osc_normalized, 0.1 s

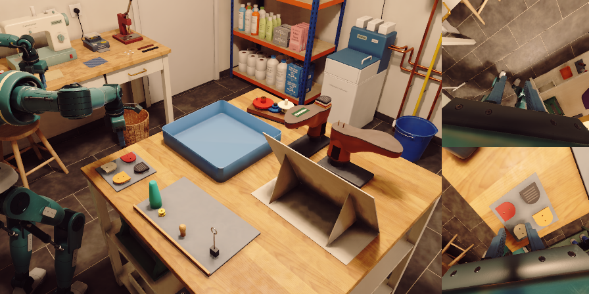R 229 -447 134, 0 0 -100, -78 -62 0, 41. L 472 121 163, 0 0 -100, 24 -97 -1, 38. Base. Camera -789 -1179 985, 76 24 -60, 30 -95 0

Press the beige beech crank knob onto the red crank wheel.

[-0.091, -0.111, 0.018, 0.000, 0.000, 0.000, 0.26, 0.000, 0.000, 0.000, 0.000, 0.000, 0.000, 0.31, 0.000, 0.000, 0.000]
